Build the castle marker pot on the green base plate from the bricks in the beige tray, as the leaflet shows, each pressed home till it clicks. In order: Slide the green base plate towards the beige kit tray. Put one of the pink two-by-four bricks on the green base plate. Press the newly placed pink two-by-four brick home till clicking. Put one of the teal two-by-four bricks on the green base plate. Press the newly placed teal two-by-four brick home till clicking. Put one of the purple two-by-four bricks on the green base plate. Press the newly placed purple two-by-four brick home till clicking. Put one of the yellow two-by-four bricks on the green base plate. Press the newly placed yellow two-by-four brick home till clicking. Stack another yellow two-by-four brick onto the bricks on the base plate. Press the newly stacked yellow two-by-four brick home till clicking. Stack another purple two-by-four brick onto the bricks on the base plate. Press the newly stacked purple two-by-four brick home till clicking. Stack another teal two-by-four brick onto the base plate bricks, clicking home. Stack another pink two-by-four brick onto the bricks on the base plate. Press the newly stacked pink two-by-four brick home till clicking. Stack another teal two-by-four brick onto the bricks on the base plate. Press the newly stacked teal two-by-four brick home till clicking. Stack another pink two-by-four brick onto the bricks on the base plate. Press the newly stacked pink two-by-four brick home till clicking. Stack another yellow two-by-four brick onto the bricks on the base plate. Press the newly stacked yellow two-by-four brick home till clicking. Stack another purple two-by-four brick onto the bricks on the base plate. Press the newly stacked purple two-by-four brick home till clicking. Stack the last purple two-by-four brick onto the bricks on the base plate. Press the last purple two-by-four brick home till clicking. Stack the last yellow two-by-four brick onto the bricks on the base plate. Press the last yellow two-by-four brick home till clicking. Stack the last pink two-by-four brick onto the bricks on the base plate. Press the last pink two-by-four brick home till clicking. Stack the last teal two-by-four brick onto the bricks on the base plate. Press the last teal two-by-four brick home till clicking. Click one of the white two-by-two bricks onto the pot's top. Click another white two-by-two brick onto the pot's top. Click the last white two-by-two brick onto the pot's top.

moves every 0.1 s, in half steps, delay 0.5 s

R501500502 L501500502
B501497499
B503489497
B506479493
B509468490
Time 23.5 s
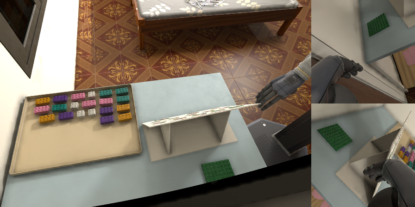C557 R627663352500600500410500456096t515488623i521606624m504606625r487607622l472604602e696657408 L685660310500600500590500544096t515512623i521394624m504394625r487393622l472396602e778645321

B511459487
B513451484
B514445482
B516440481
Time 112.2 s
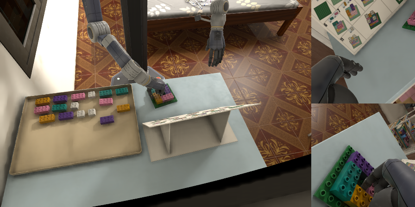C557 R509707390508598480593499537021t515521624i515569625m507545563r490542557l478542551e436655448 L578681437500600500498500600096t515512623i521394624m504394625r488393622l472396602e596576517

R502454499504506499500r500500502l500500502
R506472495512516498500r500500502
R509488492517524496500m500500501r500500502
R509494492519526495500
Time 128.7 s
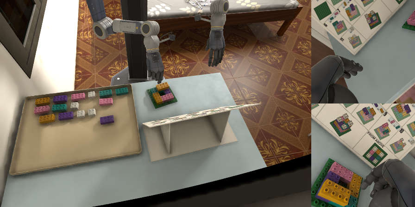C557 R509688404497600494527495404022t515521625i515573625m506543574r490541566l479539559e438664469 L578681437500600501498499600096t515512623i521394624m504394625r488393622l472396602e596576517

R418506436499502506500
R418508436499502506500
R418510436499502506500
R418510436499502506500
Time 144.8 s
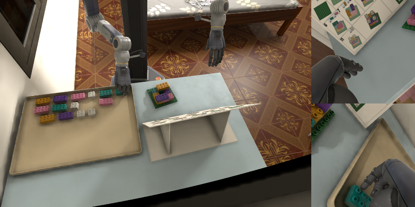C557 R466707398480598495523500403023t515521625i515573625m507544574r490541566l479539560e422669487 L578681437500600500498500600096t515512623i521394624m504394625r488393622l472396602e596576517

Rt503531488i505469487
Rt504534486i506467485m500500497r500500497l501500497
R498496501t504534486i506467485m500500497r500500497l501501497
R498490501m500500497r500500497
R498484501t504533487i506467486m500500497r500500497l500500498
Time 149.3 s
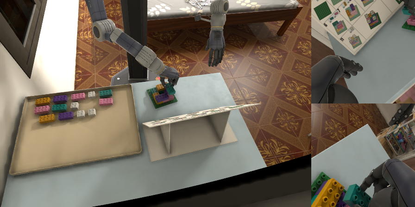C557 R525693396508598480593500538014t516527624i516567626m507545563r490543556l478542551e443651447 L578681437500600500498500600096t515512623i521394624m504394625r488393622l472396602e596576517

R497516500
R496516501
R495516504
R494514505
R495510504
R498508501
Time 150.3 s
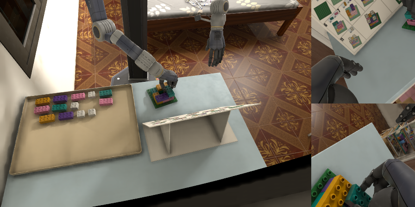C557 R524699396509598480592499539014t516527624i516567626m507545563r490543556l478542551e443652447 L578681437500600500498500600096t515512623i521394624m504394625r488393622l472396602e596576517

R497522503
R498530501t505533487
hold
Rt503533486i505467485
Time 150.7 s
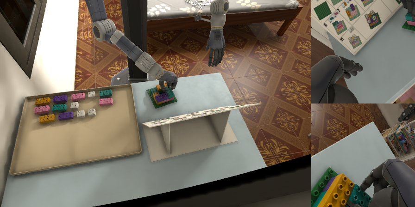C557 R524701396509598480592499539014t516527624i516567626m507545563r490543556l478542551e443652448 L578681437500600500498500600096t515512623i521394624m504394625r488393622l472396602e596576517

R497518503
R497510503
R496506501
R496502501
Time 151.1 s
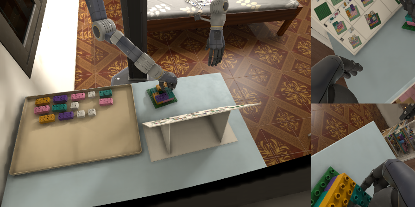C557 R524702396510597480592499539014t516527624i516566625m507545563r490543556l478542551e443652448 L578680437500600500498500600096t515512623i521394624m504394625r488393622l472396602e596576517

hold
hold
Rt502526492i504475491
Rt500509498i501491498
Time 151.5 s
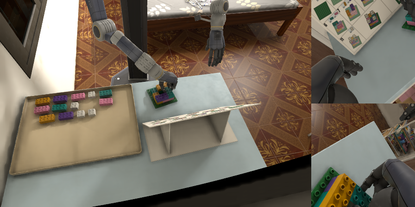C557 R524702396510597480592499539014t516526624i515566625m507545563r490543556l478542551e443652448 L578681437500600500498500600096t515512623i521394624m504394625r488393622l472396602e596576517

Rt500499500i500501500
Rt500498500i500502500
Rt500497500i500503500
Rt500496500i500503500
Rt500496500i500504500m500499505r500498504l500499504
Rm500499506r500499504l500499503
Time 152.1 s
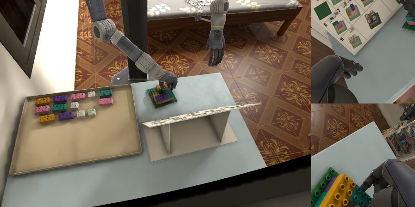C557 R524702396509598480592499539015t515526624i515566625m507545563r490543556l478542551e443652448 L578681437500600500498500600096t515512623i521394624m504394625r488393622l472396602e596576517

R498496501t500499500i500501500m500500506r500498507l501498506
R498492501m500500506l501499503
R498486501m499500505r500500504l500500503
R498476501r500500502l500500502
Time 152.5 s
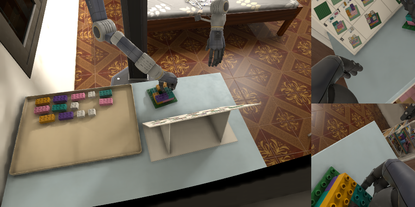C557 R524702396509598480592499539020t515523624i515570625m507545563r490543556l478542551e443652448 L578681437500600501498499600096t515512623i521394624m504394625r488393622l472396602e596576517

R499464498500502500500r500500502
R497458484500516500500m500500501r500500502
R496456467500532500500r500500502l501500501
R495462460500538500500
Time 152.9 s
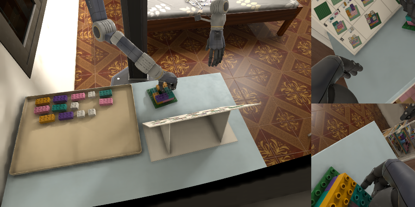C557 R524702396509598480592499539023t515520624i515573625m507544570r490541562l478540556e443652448 L578681437500600500498500600096t515512623i521394624m504394625r488393622l472396602e596576517

R495468460500536500500m500500501
R495480475500522500500l500499501
hold
R498498501
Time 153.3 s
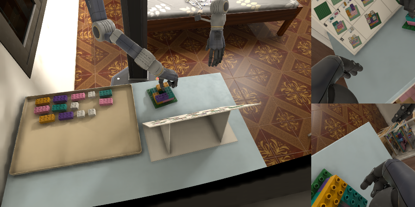C557 R524695394508598480594499535023t515520624i515573625m506544573r490541565l478540558e443652447 L578681437500600500498500600096t515512623i521394624m504394625r488393622l472396602e596576517

hold
R500500503500500500500
hold
R493498501500510500500
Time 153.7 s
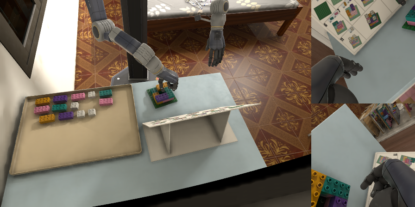C557 R523689387503598479599499511023t515520624i515573625m506544574r490541566l479539559e443651446 L578681437500600500498499600096t515512623i521394624m504394625r488393622l472396602e596576517

R482498500500524500500
R466498500500534500500
R452498499500538500500
R439500496500540500500
R428502495500540500500
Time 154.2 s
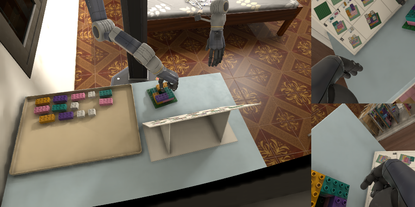C557 R523689386503598479599499511023t515520624i515573625m506544574r490541566l478539560e443651446 L578681437500600500498500600096t515512623i521394624m504394625r488393622l472396602e596576517

R418502493500540500500
R414504494500538500500
R414506494500538500500
R414506494501538502500
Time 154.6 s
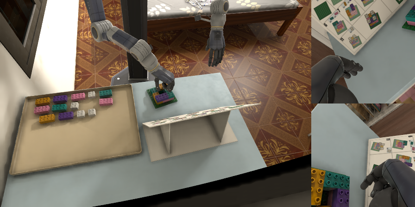C557 R516688386498598479599499488023t515520624i515573625m506544574r490541566l478539560e439656451 L578681437500600500498500600096t515512623i521394624m504394625r488393622l472396602e596576517

R414506494501538502500
R413508492500538503500
R414510494500538503500
R414510494500540500500
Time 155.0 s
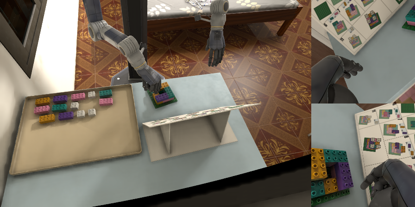C557 R499689385493598481591499459023t515520624i515573625m506544574r490541566l478539560e432662460 L578681437500600500498500600096t515512623i521394624m504394625r488393622l472396602e596576517

R414510494500538500500
R413510492500538500500
R415510492500538500500
R418512493501540502500
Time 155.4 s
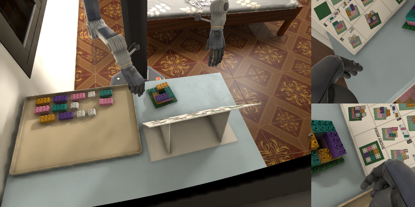C557 R480691383487598484575499434023t515520624i515573625m506544574r490541566l478539560e427666469 L578681437500600500498500600096t515512623i521394624m504394625r488393622l472396602e596576517

R428512492500540503500
R440514493498538501500
R455516496500534500500
R470514499500526500500
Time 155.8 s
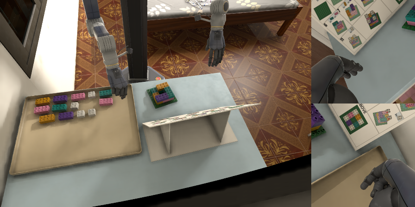C557 R461693382483598489553499415023t515520624i515573625m506544574r490541566l478539560e425667476 L578681437500600500498500600096t515512623i521394624m504394625r488393622l472396602e596576517

R484512500500516500500
R493512501
R497508503
R498506501
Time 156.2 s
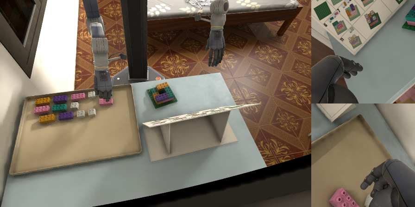C557 R445696380480598494526500403023t515520624i515573625m506544574r490541566l478539560e424668479 L578681437500600500498500600096t515512623i521394624m504394625r488393622l472396602e596576517

R498504501
hold
hold
hold
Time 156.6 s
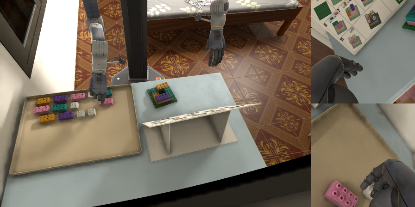C557 R441699380480598497512500401023t515520624i515573625m506544574r490541566l478539560e424668479 L578681437500600500498500600096t515512623i521394624m504394625r488393622l472396602e596576517

R498512501
R498524501
R498526501
R497522503
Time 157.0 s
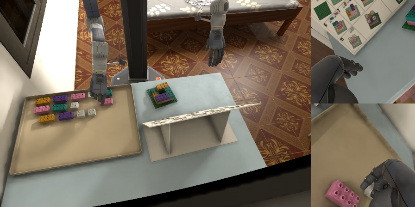C557 R441700380480598497512500401023t515520624i515573625m506544574r490541566l478539560e424668479 L578681437500600500498500600096t515512623i521394624m504394625r488393622l472396602e596576517

R497516503
R498510501
hold
hold
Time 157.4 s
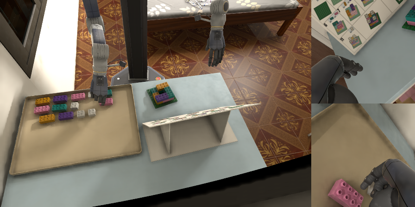C557 R441704380480598498512500401023t515520624i515573625m506544574r490541566l478539560e424668480 L578681437500600500498500600096t515512623i521394624m504394625r488393622l472396602e596576517

hold
Rt500504500i500495500
hold
Rt500504500i500495500
